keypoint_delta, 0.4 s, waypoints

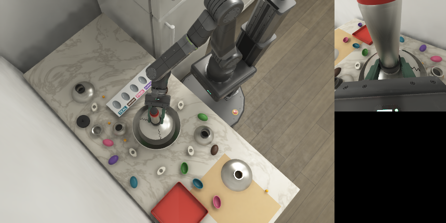R -54 1077 291, -11 54 -83, -99 0 13, 47. Camera 1266, 0 96 30, 100 0 0

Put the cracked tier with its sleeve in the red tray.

R502338500491500501507500499
